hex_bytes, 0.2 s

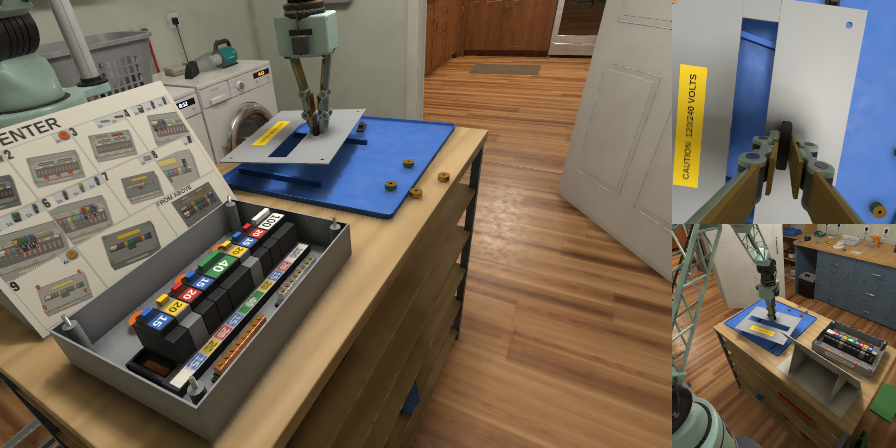R -72 324 951, 1 100 0, 96 -1 -28, 13. Base. Camera 1312, -5 55 83, 100 9 0

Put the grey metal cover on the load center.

7C67FF58C8047FA5AEFFF800800800
